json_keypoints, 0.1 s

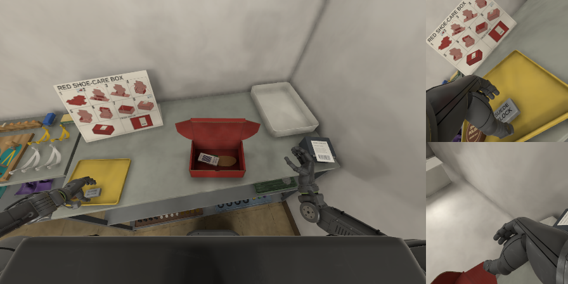R 404 -291 215, 67 71 22, 67 -70 22, 40, tips 12 13 105, 17 66 105, 3 66 105, -11 66 102, -23 67 92. L 319 525 45, 2 0 -100, -99 -13 -2, 58, tips 13 -4 105, 18 -74 105, 3 -75 106, -11 -75 102, -23 -76 91. Base. Head 0 56. Camera 122 1 713, 56 0 -83, 0 -100 0
{"right": {"points": [323.4, -375.9, 188.3, 383.5, -269.6, 207.9, 424.0, -311.9, 221.1], "thumb": [12.2, 13.1, 104.7], "index": [17.5, 65.7, 105.2], "middle": [3.4, 65.9, 105.4], "ring": [-10.5, 66.1, 102.4], "little": [-23.4, 67.4, 92.1]}, "left": {"points": [316.7, 524.7, 165.1, 280.1, 520.0, 44.5, 357.5, 529.8, 45.8], "thumb": [12.7, -3.9, 104.5], "index": [18.0, -74.2, 105.3], "middle": [3.0, -74.7, 105.6], "ring": [-10.5, -74.9, 102.3], "little": [-23.4, -76.4, 91.0]}, "base": [0.0, 0.0, 0.000], "head": [-0.001, 0.977]}

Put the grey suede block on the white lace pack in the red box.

{"right": {"points": [323.2, -376.1, 188.1, 383.2, -269.7, 207.9, 423.9, -312.2, 221.1], "thumb": [12.3, 12.8, 104.7], "index": [17.4, 65.9, 105.2], "middle": [3.4, 65.8, 105.7], "ring": [-10.5, 65.9, 102.4], "little": [-23.6, 67.9, 92.1]}, "left": {"points": [317.1, 523.4, 164.7, 280.3, 518.7, 44.0, 358.1, 528.6, 45.4], "thumb": [12.7, -3.7, 104.5], "index": [17.9, -75.1, 105.2], "middle": [3.0, -75.2, 105.5], "ring": [-10.5, -75.6, 102.3], "little": [-23.4, -76.5, 90.9]}, "base": [0.0, -0.2, 0.000], "head": [0.002, 0.976]}
